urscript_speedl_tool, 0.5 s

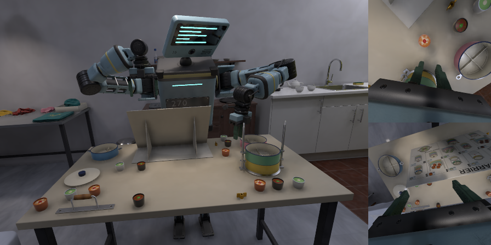R -200 122 937, -1 100 0, 100 1 6, 110. L 251 350 894, -6 99 8, 79 0 61, 30. Base. Camera 1287, -1 29 96, 100 5 0

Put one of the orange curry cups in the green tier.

speedl(in_tool([0.000, 0.000, 0.000, 0.00, 0.00, 0.00]), a=5) # right
rq_move(0) # right
speedl(in_tool([0.093, -0.047, 0.061, -0.03, 0.07, 0.09]), a=5) # left
rq_move(186) # left
set_base([0.000, 0.000, 0.000])
